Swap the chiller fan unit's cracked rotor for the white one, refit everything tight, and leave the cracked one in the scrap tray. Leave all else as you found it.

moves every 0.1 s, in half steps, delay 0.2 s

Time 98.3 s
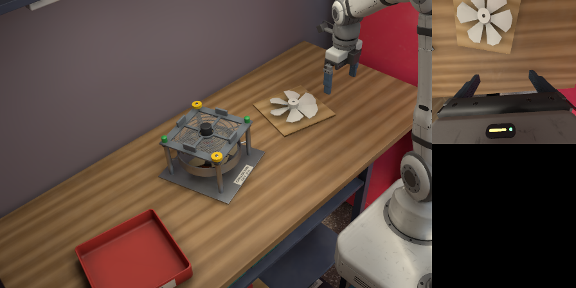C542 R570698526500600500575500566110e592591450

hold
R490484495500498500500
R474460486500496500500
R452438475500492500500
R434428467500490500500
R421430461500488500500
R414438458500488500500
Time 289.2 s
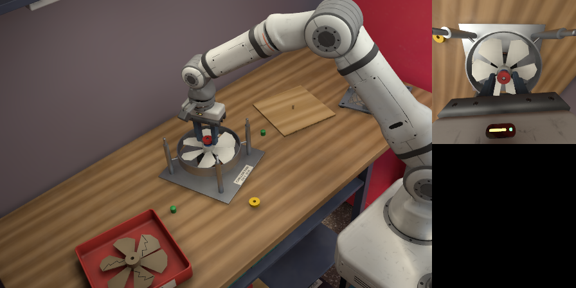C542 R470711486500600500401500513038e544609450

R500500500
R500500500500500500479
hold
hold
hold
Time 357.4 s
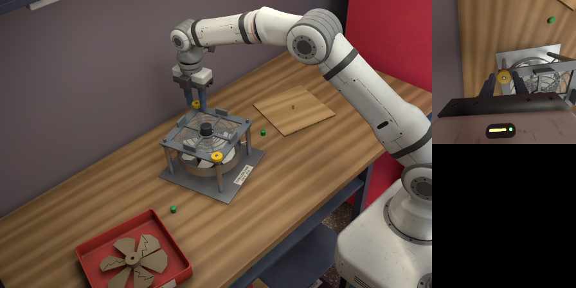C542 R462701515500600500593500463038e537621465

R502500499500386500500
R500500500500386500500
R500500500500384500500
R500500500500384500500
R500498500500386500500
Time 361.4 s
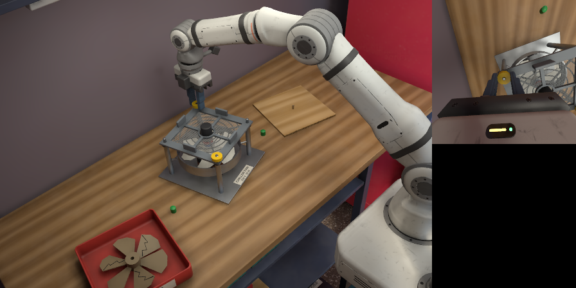C542 R462701515500600500545500410027e537621465

R499500498499614503500
R497500499501608502500
R497500499500570500500
hold
R497500499500504500500
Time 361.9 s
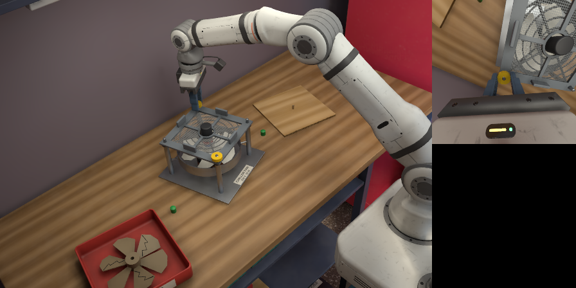C542 R462701515500600500466500406027e537621465

hold
R497500499500500500511
hold
hold
hold
hold
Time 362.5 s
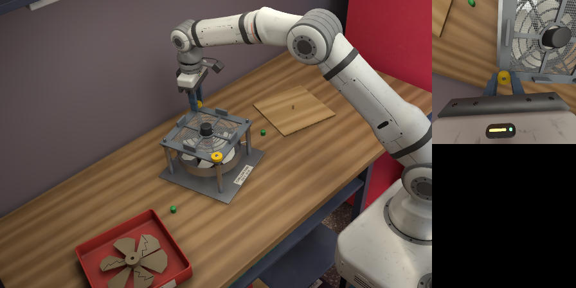C542 R462701515500600500464500407037e537621465

hold
R502500499500492500500
R502500499500454500500
R500498500500412500500
R500498500500390500500
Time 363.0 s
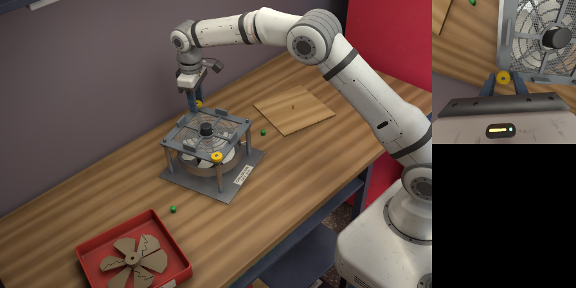C542 R462701515500600500477500403038e537621465

R500500500500384500500
R500500500500384500500
R500500500500386500500
R500500500500386500500
R502500499500386500500
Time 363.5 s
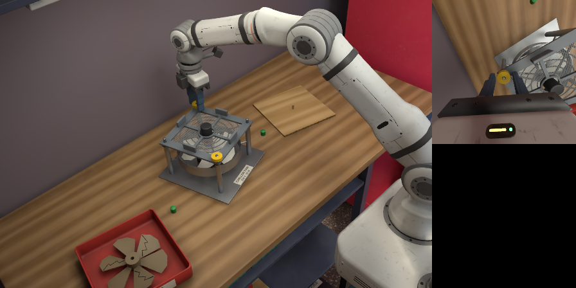C542 R462701515500600500577500436038e537622465

R502498499500384500500
R500498500500384500500
R500500500500386500500
R500500500500386500500
R500500500500386500500
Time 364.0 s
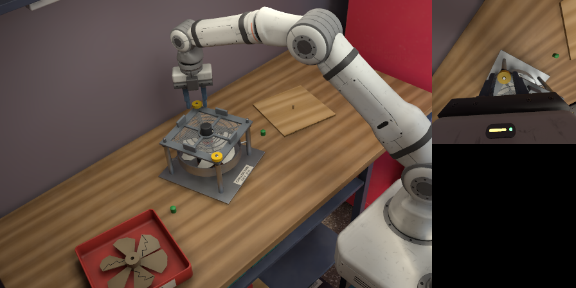C542 R462701515500600500594500534038e537621465

R500498500500384500500
R502500499500384500500
R502500499500386500500
R500500500500386500500
R500500500500386500500
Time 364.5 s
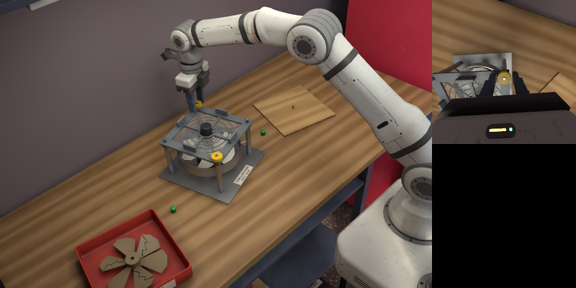C542 R462701515500600500519500598038e537621465

R500500500500384500500
R500498500503384501500
R500498500503386501500
R501498497500394500500
R499500498500432500500
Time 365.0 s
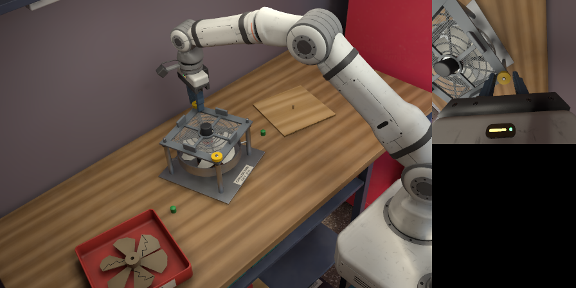C542 R462701515500600500426500567038e538621464

R500500500500472500500
hold
R500500500500500500483
R500500500
hold
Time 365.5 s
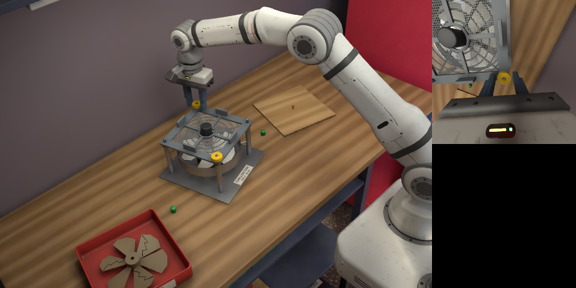C542 R462701515500600500413500550038e537621465

hold
hold
hold
R500498500500508500492
R500500500500546500500
R500500500500588500500
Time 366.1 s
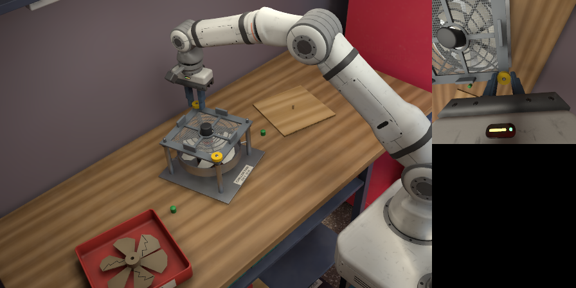C542 R462701515500600500413500550028e537621465

R500500500500610500500
R502500499500614500500
R502500499500616500500
R502500499500616500500
R501500497500614500500
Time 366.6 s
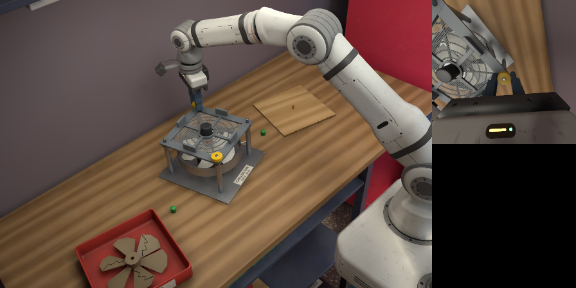C542 R462701515500600500489500599028e537621464

R501500497498614501500
R501500497498616501500
R501500497498616501500
R501500497498614501500
R500500496498614501500
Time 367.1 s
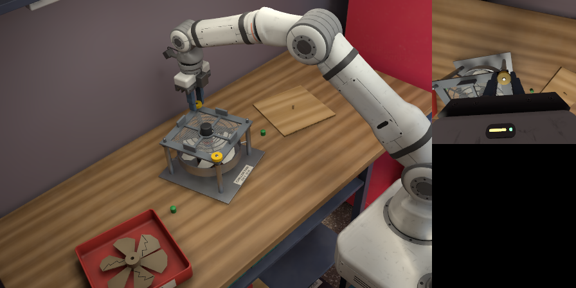C542 R462701515500600501580500560028e537621465

R500500496498614501500
R500500496498616501500
R499500496498616501500
R499500496498614501500
R499500496500614500500
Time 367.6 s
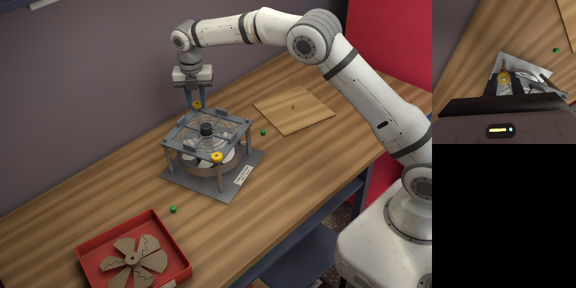C542 R462701515500600500596500472028e537622465

R499500496500616500500
R499500496500616500500
R497500497501614502500
R497500497501614502500
R497500497501608502500
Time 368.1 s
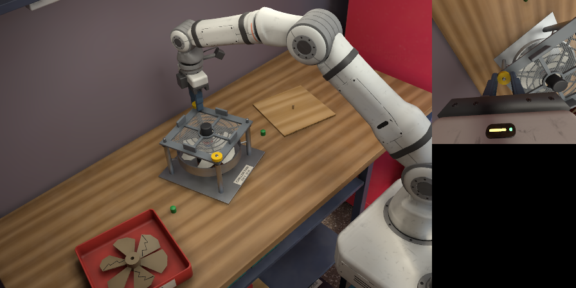C542 R462701515501600500515500401028e537621465

R497500499500570500500
hold
hold
hold
R497498499501500502510
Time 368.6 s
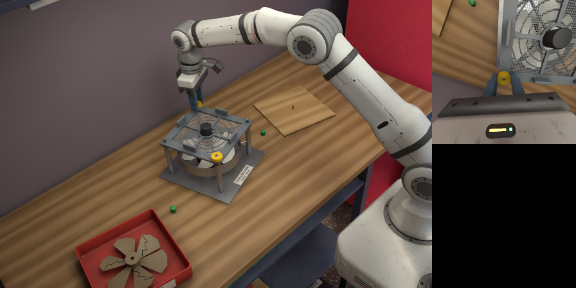C542 R462701515501600500465500406028e537622465

hold
hold
hold
R500500500
hold
R500500500500474500500
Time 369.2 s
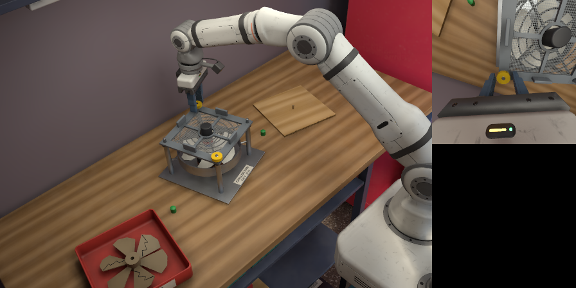C542 R462701515500600500464500407038e537621464

R500500500500430500500
R500500500500398500500
R502500499500388500500
R502500499500386500500
R500498500500386500500
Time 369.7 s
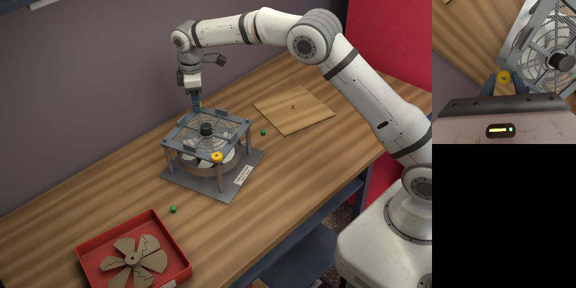C542 R462701515500600500526500403038e537621465

R500498500500386500500
R500500500500386500500
R500500500500384500500
R500500500502384499500
R500500500502386499500
